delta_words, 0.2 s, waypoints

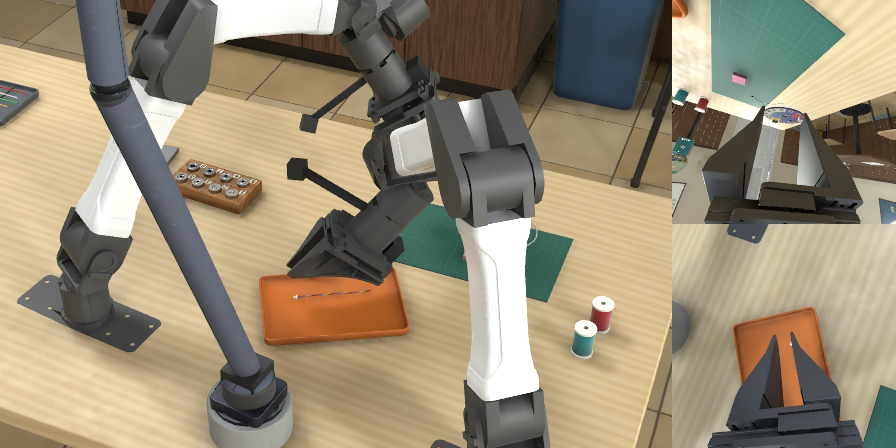R -52 944 1138, -63 77 -7, -8 2 100, 16. L 98 894 1339, 55 83 -8, 8 5 100, 43. Camera 1007, 0 61 79, 100 0 0

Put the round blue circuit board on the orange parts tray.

R up 4 tipaway 0 L right 0 tipaway 0 close 10
